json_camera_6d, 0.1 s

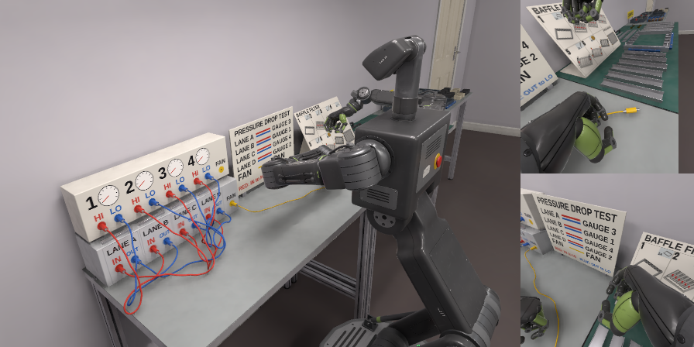R 337 -184 1636, -21 98 -3, -85 -17 50, 4, tips 18 33 106, 18 61 108, 6 43 74, -10 40 66, -22 39 59. L 348 31 1520, 50 77 39, 9 40 -91, 4, tips 18 -33 106, 18 -61 108, 6 -43 74, -10 -40 66, -21 -39 60. Base. Camera 738, -6 -91 -42
{"right": {"position": [0.337, -0.184, 1.636], "rotation": [-0.480, -0.129, -0.868, -0.851, -0.169, 0.497], "gripper": 0.004, "thumb": [0.018, 0.033, 0.106], "index": [0.018, 0.061, 0.108], "middle": [0.006, 0.043, 0.074], "ring": [-0.010, 0.040, 0.066], "little": [-0.022, 0.039, 0.059]}, "left": {"position": [0.348, 0.031, 1.520], "rotation": [0.861, -0.490, -0.135, 0.088, 0.405, -0.910], "gripper": 0.004, "thumb": [0.018, -0.033, 0.106], "index": [0.018, -0.061, 0.108], "middle": [0.006, -0.043, 0.074], "ring": [-0.010, -0.040, 0.066], "little": [-0.021, -0.039, 0.060]}, "base": [0.000, 0.000, 0.000]}

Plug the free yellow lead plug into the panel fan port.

{"right": {"position": [0.337, -0.183, 1.636], "rotation": [-0.480, -0.129, -0.868, -0.852, -0.170, 0.496], "gripper": 0.004, "thumb": [0.018, 0.033, 0.106], "index": [0.018, 0.061, 0.108], "middle": [0.007, 0.044, 0.074], "ring": [-0.010, 0.040, 0.066], "little": [-0.021, 0.039, 0.059]}, "left": {"position": [0.383, 0.042, 1.551], "rotation": [0.859, -0.434, -0.272, -0.075, 0.419, -0.905], "gripper": 0.004, "thumb": [0.017, -0.032, 0.106], "index": [0.018, -0.062, 0.108], "middle": [0.006, -0.043, 0.074], "ring": [-0.010, -0.040, 0.065], "little": [-0.021, -0.039, 0.059]}, "base": [0.000, 0.000, 0.000]}
